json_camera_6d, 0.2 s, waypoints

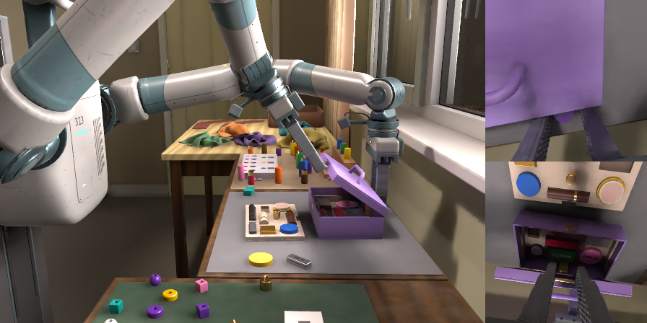R 162 5 936, 56 81 17, 4 -24 97, 29. L 317 102 1014, 2 97 24, 10 -24 97, 39. Base. Camera 1091, -2 -97 -23
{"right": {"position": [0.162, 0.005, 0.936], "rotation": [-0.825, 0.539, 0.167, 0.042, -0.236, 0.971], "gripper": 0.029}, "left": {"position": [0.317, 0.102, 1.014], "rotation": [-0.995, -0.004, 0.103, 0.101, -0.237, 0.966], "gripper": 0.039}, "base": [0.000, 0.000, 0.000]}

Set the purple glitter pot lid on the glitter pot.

{"right": {"position": [0.164, 0.005, 0.935], "rotation": [-0.827, 0.537, 0.168, 0.044, -0.235, 0.971], "gripper": 0.024}, "left": {"position": [0.317, 0.104, 1.015], "rotation": [-0.995, -0.003, 0.103, 0.101, -0.237, 0.966], "gripper": 0.039}, "base": [0.000, 0.000, 0.000]}
